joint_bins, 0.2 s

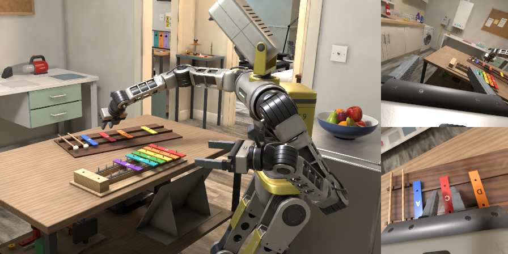R joints 88 44 -110 62 -126 66 94, 614 -480 916, 34 -58 -74, -86 -51 0, 28. L joints -34 12 70 144 -69 66 -39, 277 340 1091, 91 -42 -7, -41 -91 8, 110. Torso joints 423. Base. Camera 440 1417 1492, -10 -95 -29, -99 10 4

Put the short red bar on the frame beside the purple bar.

126 127 128 127 127 126 130 78 128 128 128 128 128 128 128 255 128 128 128 128
